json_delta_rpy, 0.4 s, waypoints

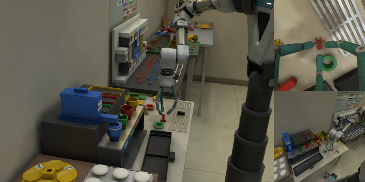R 324 -289 57, -1 0 -100, -5 100 0, 27, tips 0 -20 199, 17 10 199, -17 10 200. Base. Camera 765 1079 742, -20 -91 -37, -98 20 3

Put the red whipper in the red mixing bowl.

{"arm": {"position": {"x": -0.1, "y": -0.4, "z": -15.7}, "rotation": {"roll": 0.0, "pitch": -0.1, "yaw": 0.0}, "index": {"index_x": 0.0, "index_y": 0.1, "index_z": -0.1}, "middle": {"middle_x": 0.0, "middle_y": 0.1, "middle_z": 0.0}}, "base": {"forward": 0.0, "left": 0.4, "turn_left": 0.0}}
